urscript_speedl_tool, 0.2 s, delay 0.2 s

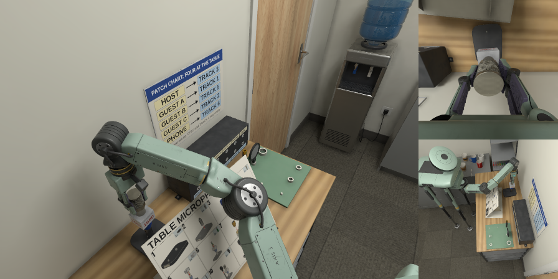R -258 603 447, 0 100 0, -62 0 -78, 41. Base. Camera 828, -4 64 77, 100 6 0

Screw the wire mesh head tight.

speedl(in_tool([0.000, -0.001, 0.002, 0.01, 0.00, 2.00]), a=5)
rq_move(184)
set_base([0.000, 0.000, 0.00])
